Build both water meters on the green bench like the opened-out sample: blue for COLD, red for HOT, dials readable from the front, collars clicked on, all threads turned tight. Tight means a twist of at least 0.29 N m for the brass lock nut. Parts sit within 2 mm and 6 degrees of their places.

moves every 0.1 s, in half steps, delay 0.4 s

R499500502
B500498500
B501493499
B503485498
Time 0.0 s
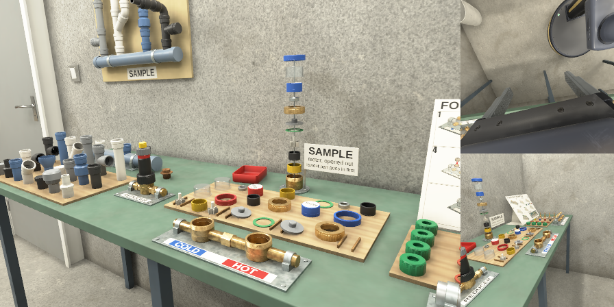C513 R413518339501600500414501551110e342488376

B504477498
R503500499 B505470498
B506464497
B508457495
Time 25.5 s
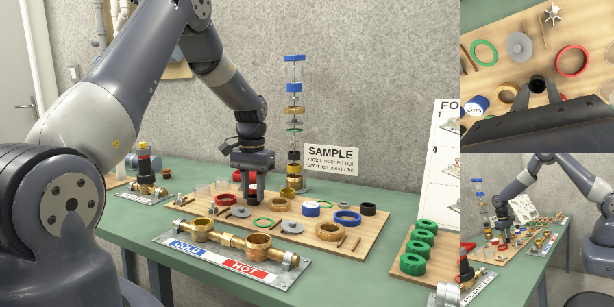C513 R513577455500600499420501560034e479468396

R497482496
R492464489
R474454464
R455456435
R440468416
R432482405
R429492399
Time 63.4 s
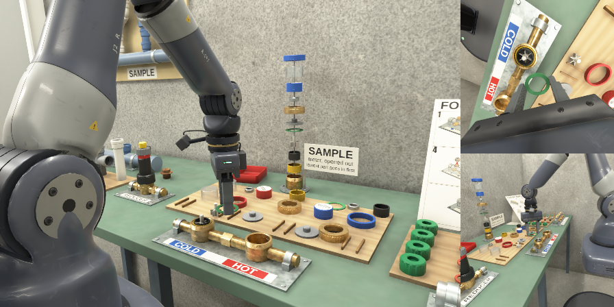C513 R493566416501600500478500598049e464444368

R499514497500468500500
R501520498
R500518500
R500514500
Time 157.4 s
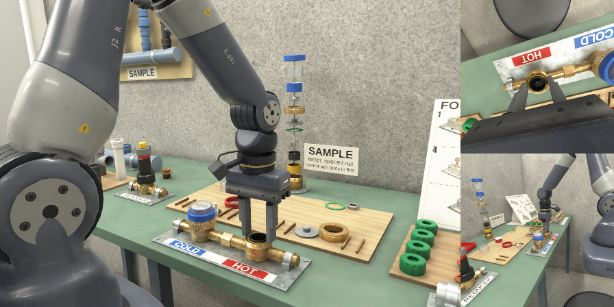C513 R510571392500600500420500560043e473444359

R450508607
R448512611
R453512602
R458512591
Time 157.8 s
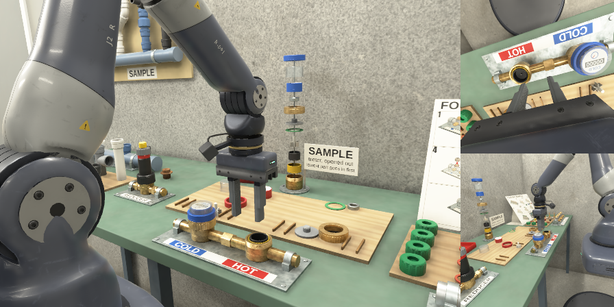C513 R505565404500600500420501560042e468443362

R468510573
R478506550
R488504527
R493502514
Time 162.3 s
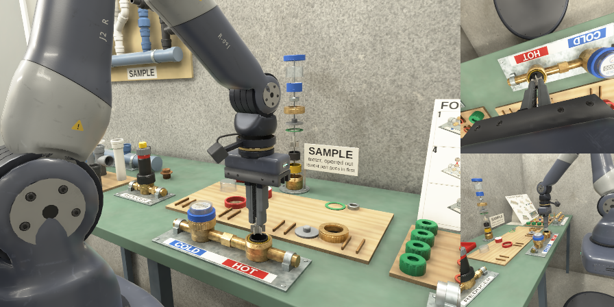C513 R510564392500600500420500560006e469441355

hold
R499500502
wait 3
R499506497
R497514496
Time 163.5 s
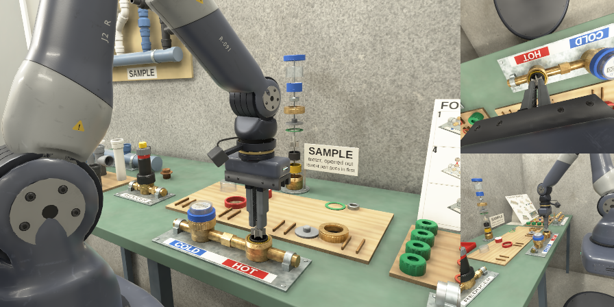C513 R510566391500600500420500560006e469442356

R500512500
R500512500
R500510500
R499506497
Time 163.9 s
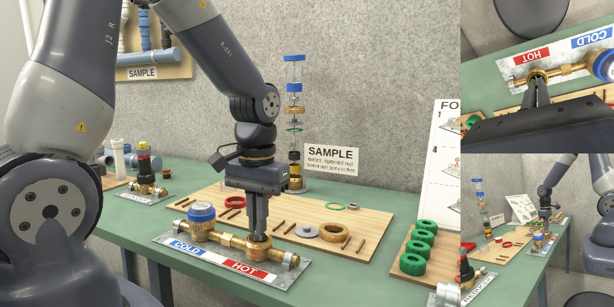C513 R510568392500600500420500560006e471443357

hold
hold
hold
R500500500500500500514
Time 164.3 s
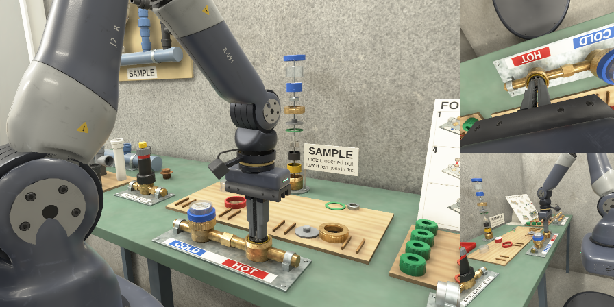C513 R510571392500600500420500560006e473444359

hold
hold
hold
R504494505500500500540
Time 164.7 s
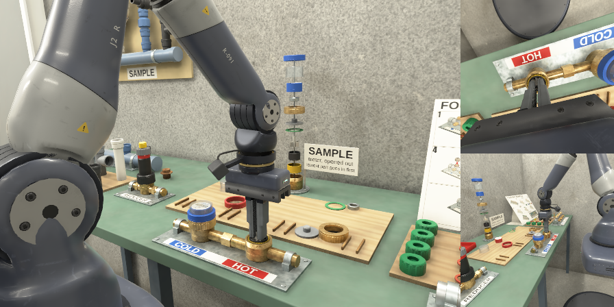C513 R510571391500600500420500560006e473444359

R515484515500500500540
R534484534500504500535
R561492560500510500500
R579502578500516500500
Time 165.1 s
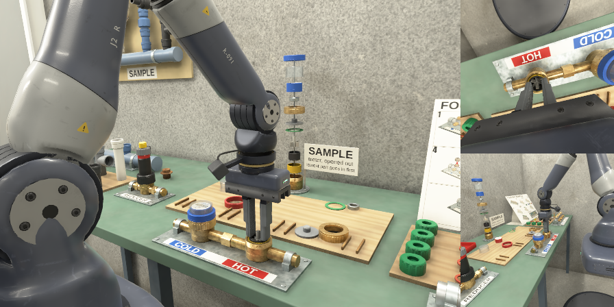C513 R510571392500600500420500560025e473444359

R587508587500520500500
R590510591500524500500
R591510589500526500500
R593510590501528498500
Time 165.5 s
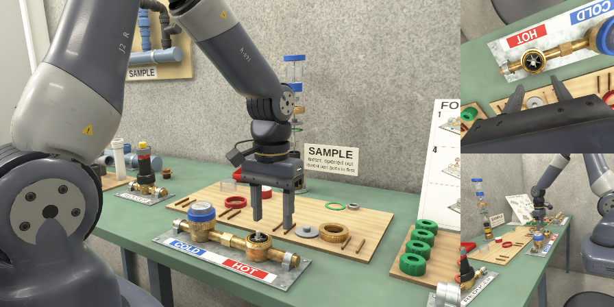C513 R520568401500600500423500564061e476446363

R591510589501528498500
R587510587501528498500
R581510582501528498500
R566506567501526498500
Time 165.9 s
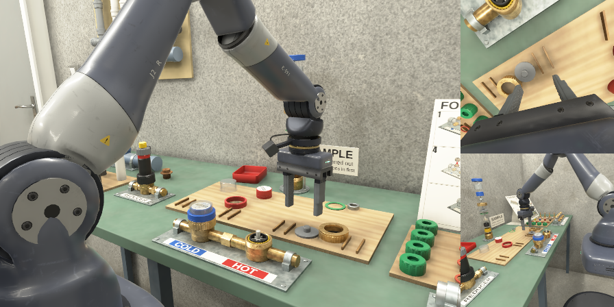C513 R540571421499600499436500577064e489458375

R546502545501524498500
R527500526503522499500
R513500514503518499500
R506500506501514498500
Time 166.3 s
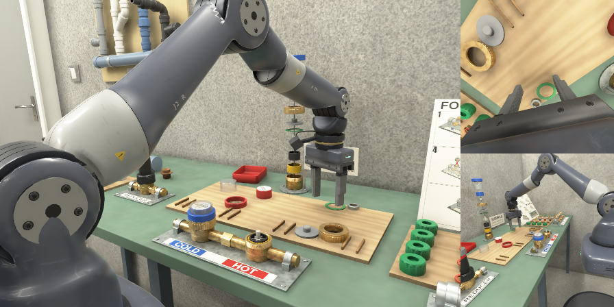C513 R558573439499600499453500588064e501476386

hold
R500498500
hold
hold
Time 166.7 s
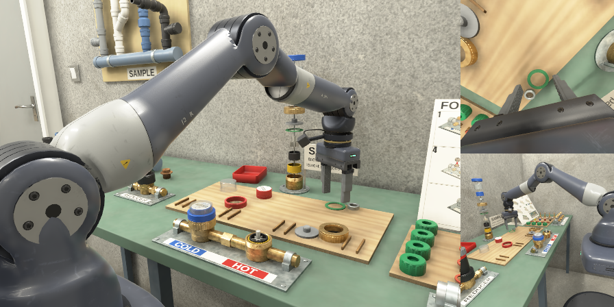C513 R563574444499600500467500595064e505486390

hold
hold
R499496497
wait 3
R498508499
R498518499
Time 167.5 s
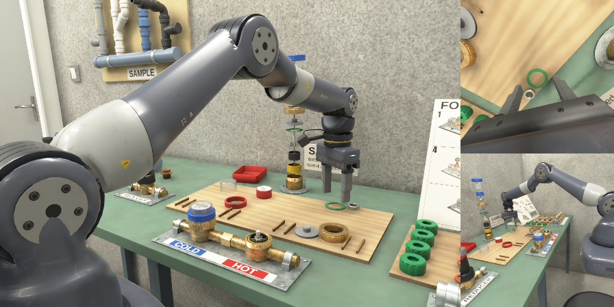C513 R564573445500600500469500595064e505487391

R499524497
R501526498
R500520500
R498514499
hold
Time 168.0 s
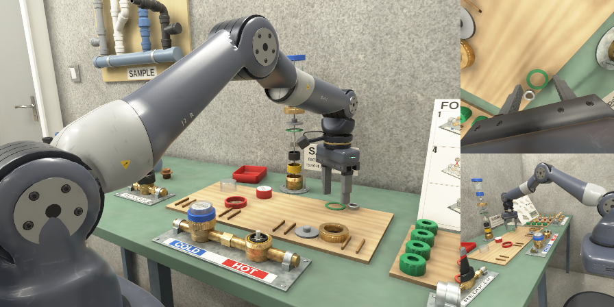C513 R564575445500600500469500595064e505487391

hold
hold
R499500497500500500482
hold
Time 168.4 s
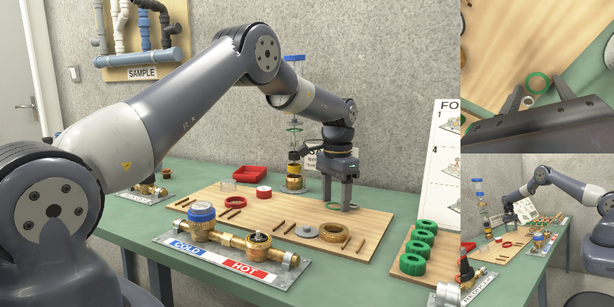C513 R564580445500600500469500595064e506490392

hold
hold
hold
hold
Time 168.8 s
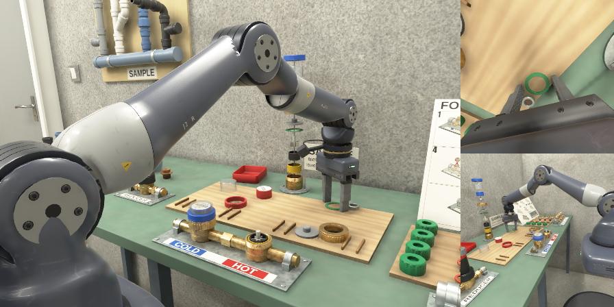C513 R564580445500600500469500595055e506489391

R491486491500500500496
R480470478500498500500
R455462453500492500500
R429466429500488500500
R413468413500482500500
R409474407499478502500
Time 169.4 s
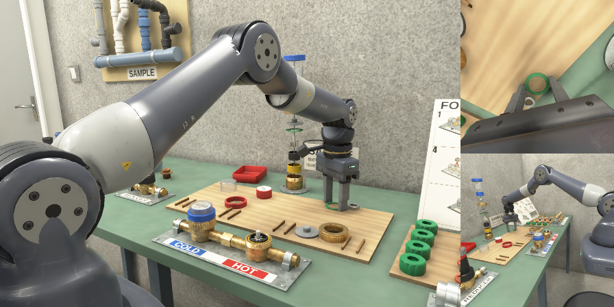C513 R563579444500600500469500595049e505488391

R406478405499476502500
R407478406499474502500
R407478406497472501500
R407480406497470501500
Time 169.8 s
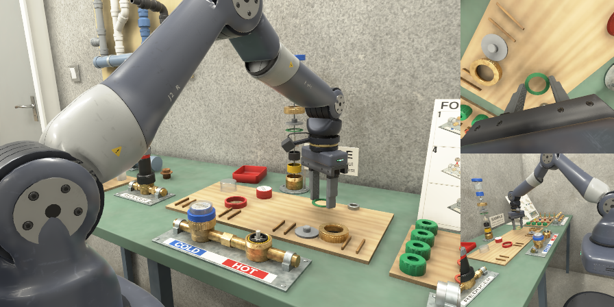C513 R550572431501600501461500592049e496468382

R413482413499472502500
R422486420499474502500
R440494439499474502500
R461500459499476502500
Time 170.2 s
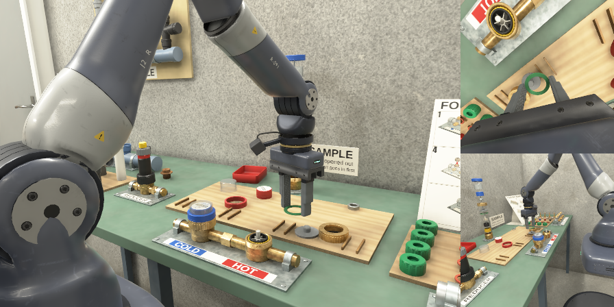C513 R530568411500600500443500582049e483452369

R479504480499480502500
R491508491500484500500
R499514497500490500500
R500520500
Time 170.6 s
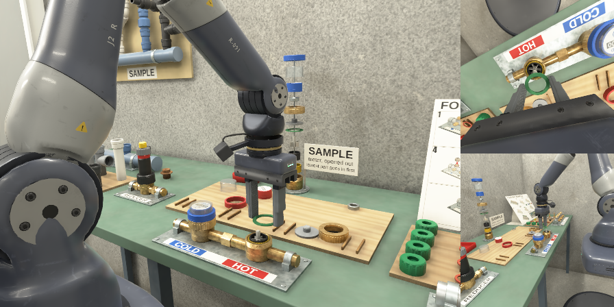C513 R513565394500600500428500569049e471443358

R500520500
R500514500
hold
hold
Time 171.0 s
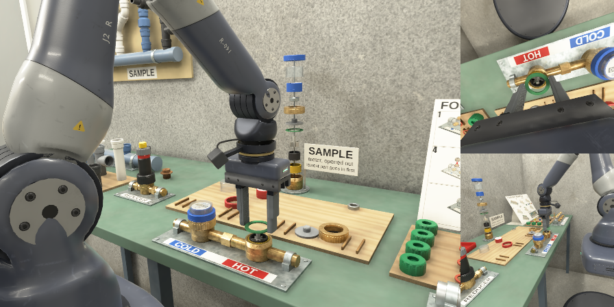C513 R510567391500600500420500560049e470442357

hold
R499502497
R499506497
R500508500
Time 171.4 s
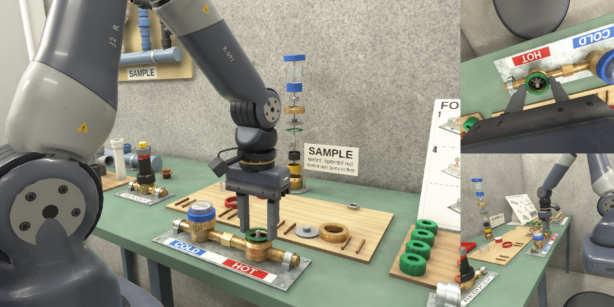C513 R510570392500600500420500560049e472443359

R500506500
hold
hold
R501502498500500500510
hold
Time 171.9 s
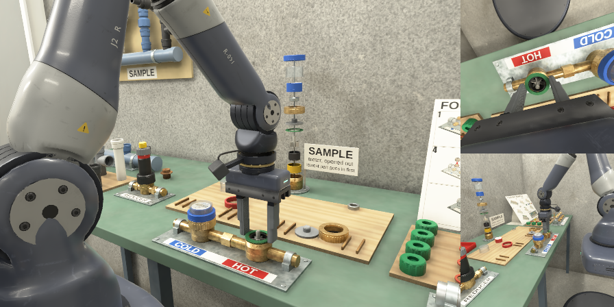C513 R510571392500600500420500560049e473444359

hold
R498498499
R505492503
R517484511
R540484528500508500500
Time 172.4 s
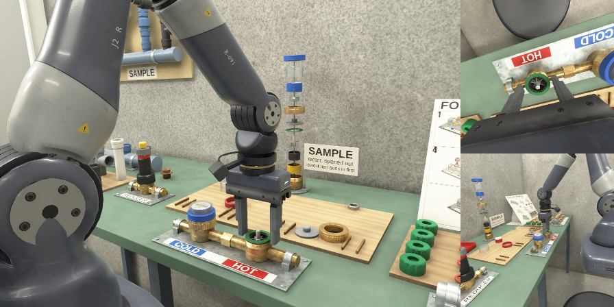C513 R510572391500600500420500560059e474444360

R571492549500524500500
R591502564500538500471
R592510565500548500500
R578512553501554498500
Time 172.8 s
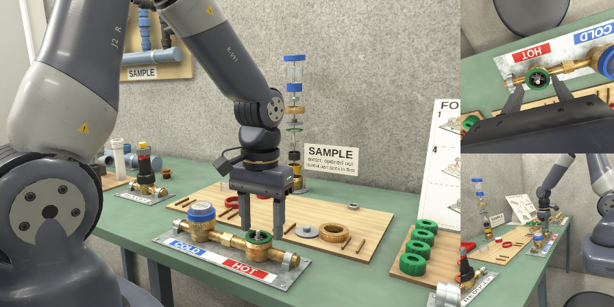C513 R513570393500600500420500560059e473444359

R554512535501554498500
R528512519501550498500
R511510508500544500500
R504504502500530500500
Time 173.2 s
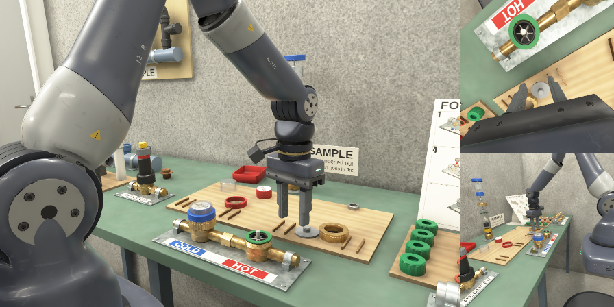C513 R532570406499600500442500581039e484451367

R500502500501514498500
hold
hold
hold
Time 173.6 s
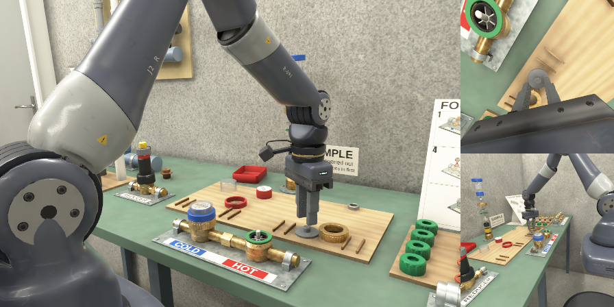C513 R537573410499600500474500597030e490456371

R498512499
R498522499
R500524500
R500518500
R498510499
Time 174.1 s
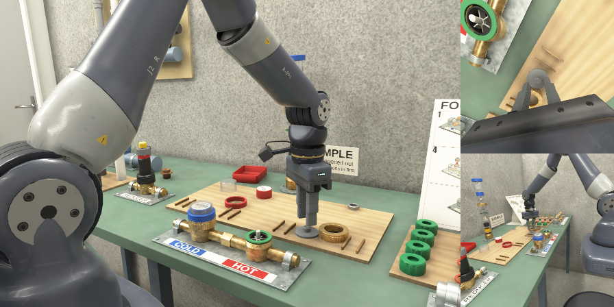C513 R538573410500600500477500597030e490456372

hold
hold
R501498498500500500482
hold
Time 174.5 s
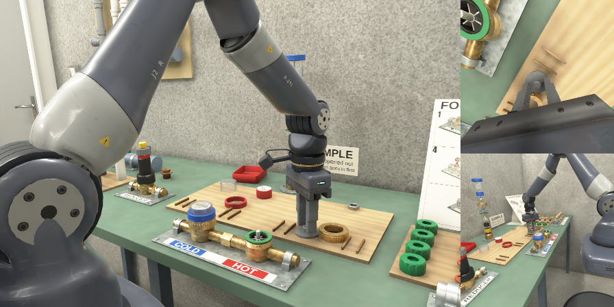C513 R538578411500600500477500597030e492459373

hold
hold
hold
hold
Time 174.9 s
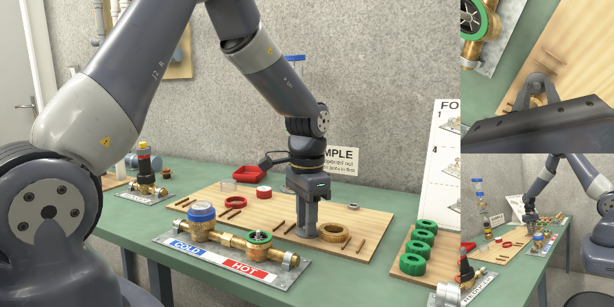C513 R537578411500600500477500597028e492459373

R498484499500500500495
R494466494500498500500
R473448479500488500500
R447442463500478500500
R426448447500468500500
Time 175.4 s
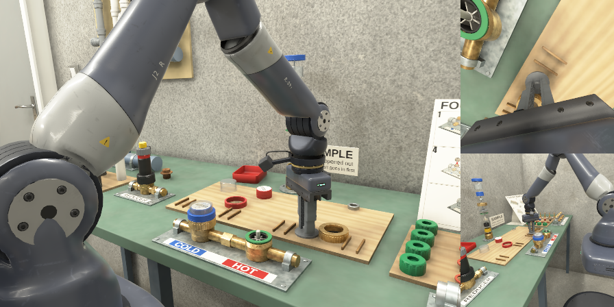C513 R538578411500600500477500597015e492459373

R415464439499460502500
R418476441499458502500
R430484449499456502500
R452494463500456500500
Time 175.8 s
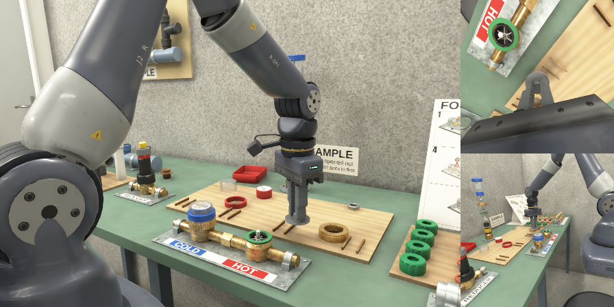C513 R530567405501600500466500594015e484451368

R469500477500458500500
R486504488499464502500
R494506494499472502500
R498504499500484500500
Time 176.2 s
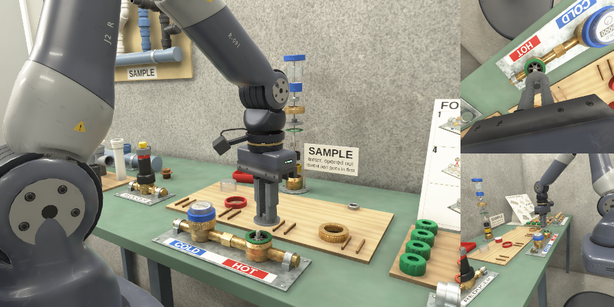C513 R513563394500600500437500578015e471442357

hold
hold
hold
hold
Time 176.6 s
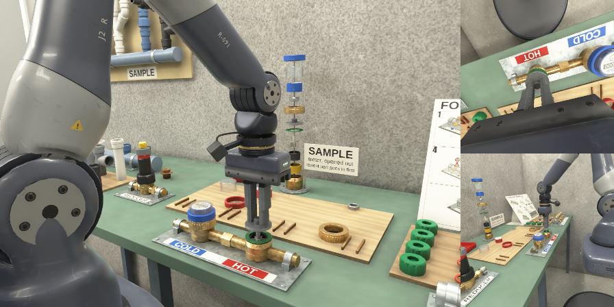C513 R510564391500600500420500561015e468441355

hold
R501500498
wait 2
R500500500
hold
R500502500
R500512500
R500522500
R501524498
R499518497
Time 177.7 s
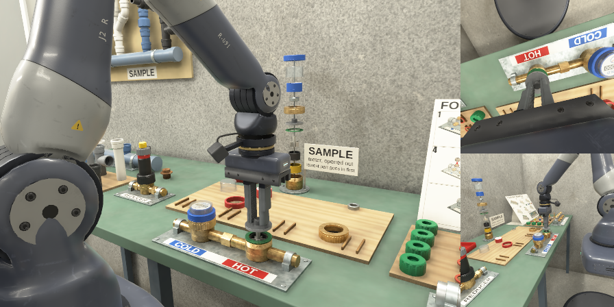C513 R510564392500600500420500560015e468441355

R498510499
hold
hold
R501500498500500500510
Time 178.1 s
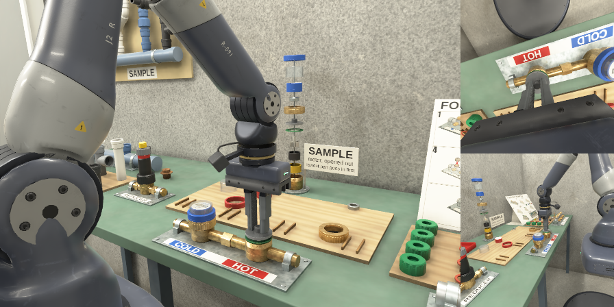C513 R511568392500600500420500560015e471443358

R501500498500500500509
hold
hold
R500498500500500500540
R510492503500500500540
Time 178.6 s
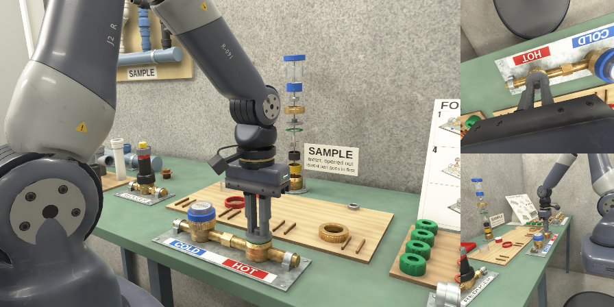C513 R510569392500600500420500560017e472443358

R527486510500498500540
R558492519500490500537
R588504531500480500500
R605514537500472500500
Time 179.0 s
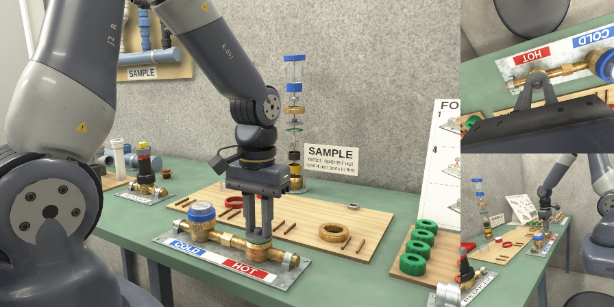C513 R511569392500600500420500560027e472443358

R608518539500466500500
R600518537500462500500
R588514531502460501500
R563510522503462499500
